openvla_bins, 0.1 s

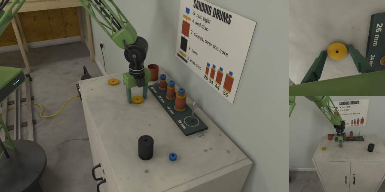R -32 15 1081, -1 81 59, 87 -29 40, 67. Base. Camera 656, 1 -81 -59

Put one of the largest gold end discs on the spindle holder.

128 128 128 128 128 128 111 128 128 128
